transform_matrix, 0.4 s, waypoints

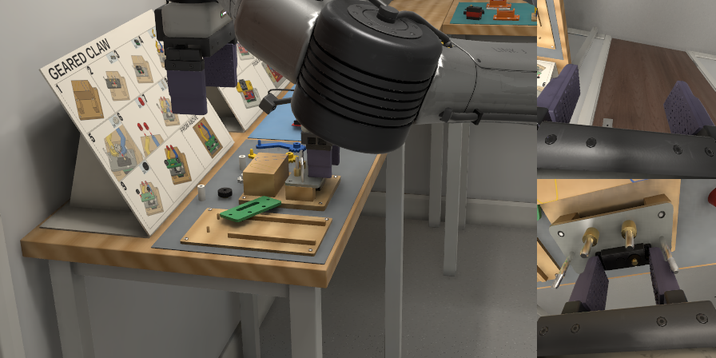R 468 -149 54, 1 -1 -100, -1 -100 1, 47. L 499 292 315, 0 0 -100, 0 100 0, 94. Camera 148 1203 605, 27 -88 -38, -96 -28 -4
right matrix: 1.000 -0.007 0.007 0.468 -0.007 -1.000 -0.007 -0.149 0.007 0.006 -1.000 0.054; gripper: 0.047
left matrix: -1.000 -0.001 0.000 0.499 -0.001 1.000 -0.001 0.292 0.000 -0.001 -1.000 0.315; gripper: 0.094

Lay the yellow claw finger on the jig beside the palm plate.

right matrix: 1.000 -0.006 0.008 0.468 -0.006 -1.000 -0.007 -0.149 0.008 0.007 -1.000 0.088
